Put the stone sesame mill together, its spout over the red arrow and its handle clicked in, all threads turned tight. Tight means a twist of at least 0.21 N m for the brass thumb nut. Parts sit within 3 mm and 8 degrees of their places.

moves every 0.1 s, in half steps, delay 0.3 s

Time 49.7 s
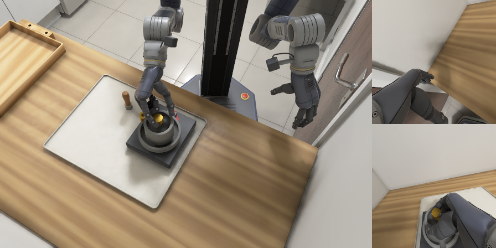C560 R485679360548569445425500434023t516524624i516581627m507544575r490540566l478539559e488689470 L573681367482597516449477583096t515511623i521396625m504396626r487395622l472397603e568677439

R566500462500484500500
R578510514500486500500t510511500
R530504553498486501500t506509500
R462496569498486501500t501502500
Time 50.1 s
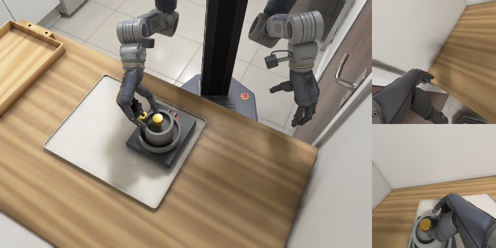C560 R478677354555568452434500425029t506513624i515570625m507544575r490540566l478539559e481688462 L572681368482597516449478583096t515511623i521396625m504396626r487395622l472397603e567677440

R429498533500486500500m500499500
R430498478500484500500i500488499
R480498443500484500500i500493499
R545500439500484500500i500499500
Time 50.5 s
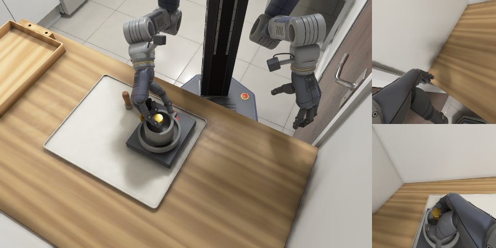C560 R485679360560568458443500418023t516524624i516581627m507544575r490540566l478539559e485689467 L573682367482597516449477583096t515511623i521396625m504396626r487395622l472397603e568677439

R575500478500484500500
R579508531500484500500t509509500i500501500
R520504555498488501500t506509500
R448498556500486500500t501502500
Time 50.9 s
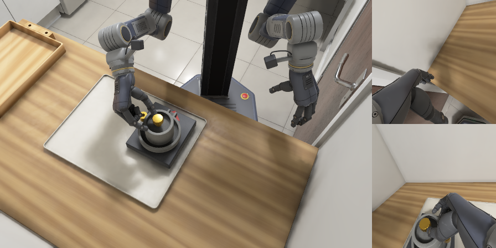C560 R478677353565568466453500412026t507515624i515569625m507543575r490540566l478539559e476686457 L572681368483597516449478583096t515511623i521396625m504396626r487395622l472397603e567677440

R423498514500484500500
R433498461500486500500t499499500i499488499
R492496442499484498500i500492499e448476446
R560498452500484500500i500498500e476484465
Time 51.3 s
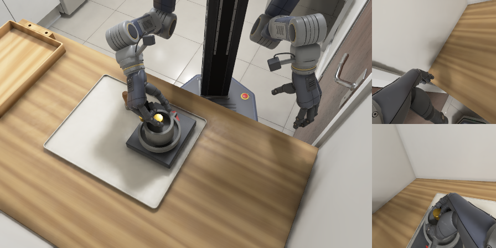C560 R484679360568568474465500406023t516524624i516581627m507543575r490540566l478539559e479687460 L574682367482597516449477583096t515511623i521396625m504396626r487395622l472397603e568677439

R577500497500486500500
R571506547500484500500t508508500i500501500
R508504558498486501500t505508500
R436498539500484500500t501502500
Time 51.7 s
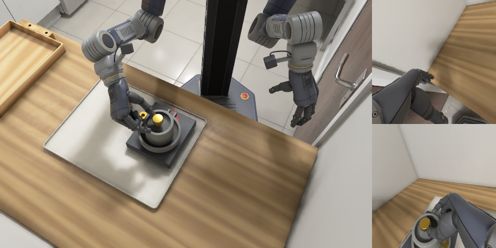C560 R478678352571568482476500403025t508516624i515569625m507543575r490540566l478539559e469683451 L571681368483597516449478583096t515511623i521396625m504396626r487395622l472397603e567677440

R419498494500484500500
R443498449500486500500i499490499
R508498442499486498500i500493499
R571498469500484500500i500498500
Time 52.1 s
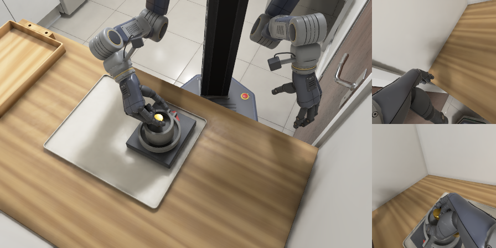C560 R484679360573568492489500401022t516524624i516579626m507543575r490540566l478539559e471684454 L574681367482597516449477583096t515511623i521396625m504396626r487395622l472397603e568677440

R579498516501484502500i499500500
R559506559500484500500i500501500
R492502556498486501500t505507500
R427498523500486500500t501502500
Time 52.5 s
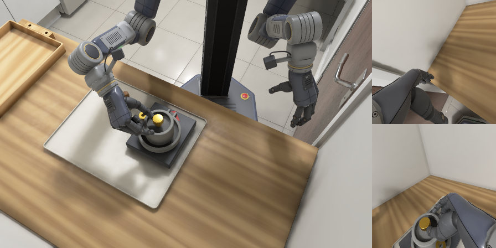C560 R482678353573568502502501400026t508515624i515570625m507543575r490540566l478539559e464679444 L571681368483597516449478583096t515511623i521396625m504396626r487395622l472397603e567677440

R424500476500486500500
R458498438500490500500t499499500i499491499
R523496447i499494499e486472458
R576496484500498500500i500498500e515506495
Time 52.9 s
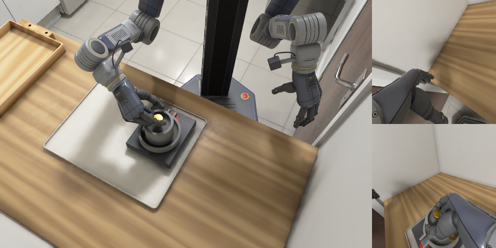C560 R482679360572568510513500401022t516524625i516579626m507543575r490540566l478539559e464679446 L574681368482597516449477583096t515511623i521396625m504396626r487395622l472397603e568677440

R575498533
R550506570t509506500i500501500
R484502557t506507500
R426498519t502502500
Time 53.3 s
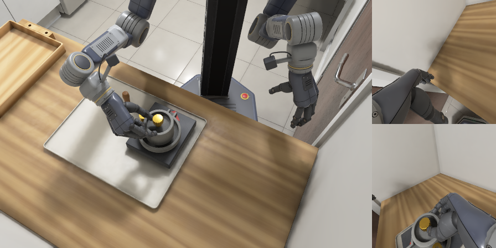C560 R480678351572568513517500401024t507517624i515570625m507543575r490540566l478539559e459674438 L571681368483597516449477583096t515511623i521396625m504396626r487395622l472397603e567677440

R427500473t500501500i500499500
R460498437t499500500i500489499
R523498447i500493499
R575498487i500498500
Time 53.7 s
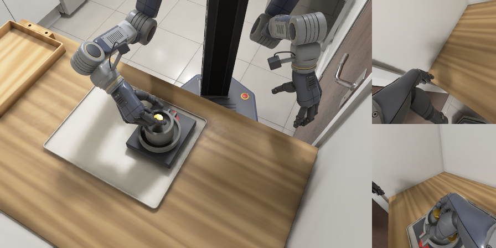C560 R482679360572568514519501402023t516524625i516580626m507543575r490540566l478539559e462678444 L574681368482597516449477583096t515511623i521396625m504396626r487395622l472397603e568677440

R574498533
R550506570i500501500
R485502555498502501500t505507500
R425498518t501502500e470488507
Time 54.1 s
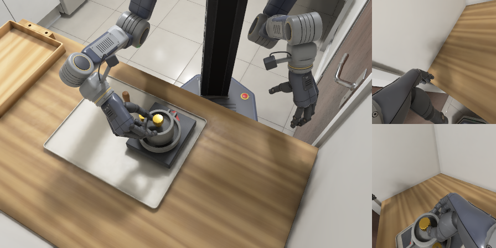C560 R480678351572568513518500402024t508518624i515569625m507543575r490540566l478539559e460674438 L571681368483597516449477583096t515511623i521396625m504396626r487395622l472397603e567677440

R425498474
R459498440t499499500i499490499
R508498457i499493500
R536498508i500498500
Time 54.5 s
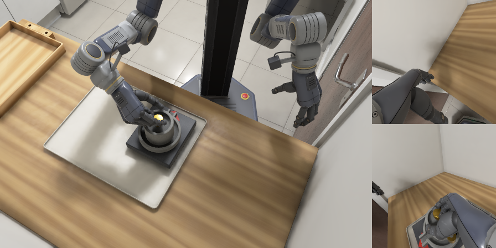C560 R482679360572568514519500402022t516524625i516579626m507543575r490540566l478539559e462678444 L574681368482597516449477583096t515511623i521396625m504396626r487395622l472397603e568677440

R536496532
R520496522i500501500
hold
hold
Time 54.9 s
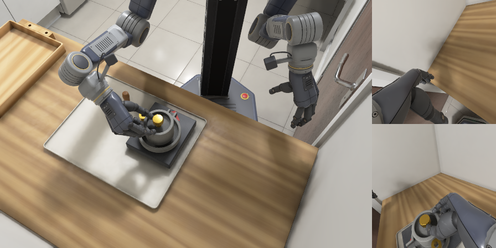C560 R479680353572568514518500402018t514523625i515569626m507543575r490540566l478539559e460675440 L572681367483597516449477583096t515511623i521396625m504396626r487395622l472397603e567677440

hold
hold
R527498488
R548498479
